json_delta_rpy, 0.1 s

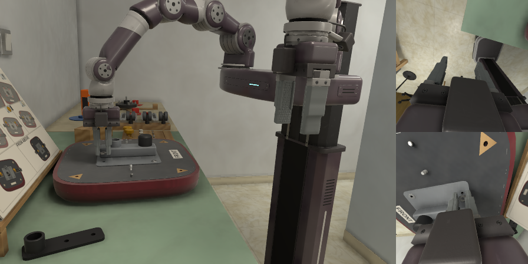R 553 -63 901, -1 -1 -100, 99 -15 -1, 18. L 298 407 1069, 0 0 -100, -14 -99 0, 68. Base. Camera 641 777 1156, -40 -89 -23, -91 40 4

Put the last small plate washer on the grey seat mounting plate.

{"right": {"position": {"x": 1.0, "y": -0.2, "z": -0.9}, "grip": 0.18}}
